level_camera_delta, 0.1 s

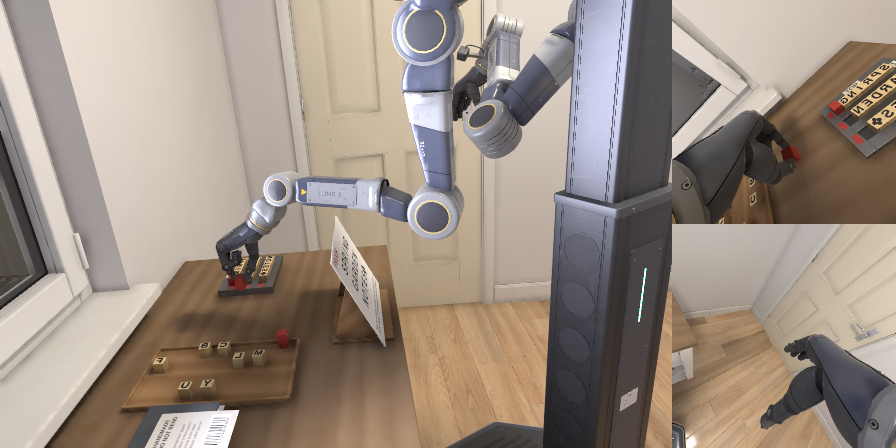R 328 216 1304, 0 100 0, -46 0 89, 96, tips 15 -12 123, 21 106 124, 4 106 125, -13 107 122, -28 104 102. L -259 450 963, -10 99 0, 98 10 -15, 6, tips 15 -31 124, 16 -60 125, 7 -45 63, -10 -41 57, -22 -41 51. Base. Camera 550, -4 34 94, 99 10 0

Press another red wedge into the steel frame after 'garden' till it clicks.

R500500500500500500500 L494500561501494503494t502483495i503517494m500500500r500499499l500500500 B500500500
